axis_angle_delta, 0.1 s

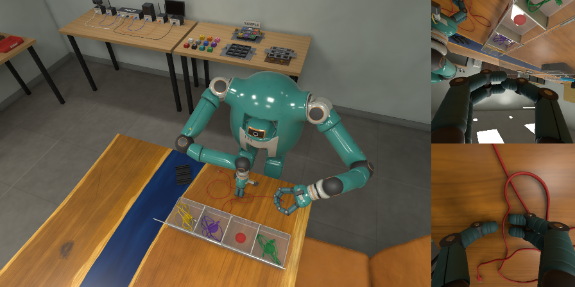R 313 -17 759, -1 2 -100, 100 -4 -1, 15, tips 0 -17 129, 12 16 130, -12 16 130. L 475 168 1014, 32 -79 -53, 88 45 -14, 0, tips 0 6 129, 12 -3 130, -12 -3 130. Base. Camera 1058 188 2017, -60 -28 -75, -37 93 -4

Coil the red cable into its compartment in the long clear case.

right position: 0.0 0.0 0.0; gripper: 0.6; thumb: 0.0 0.4 0.0; index: 0.0 -0.5 0.0; middle: 0.0 -0.5 0.0
left position: 0.0 0.0 0.0; thumb: 0.0 0.0 -0.1; index: 0.0 0.0 0.0; middle: 0.0 0.0 0.0
base: 0.0 0.0 0.0
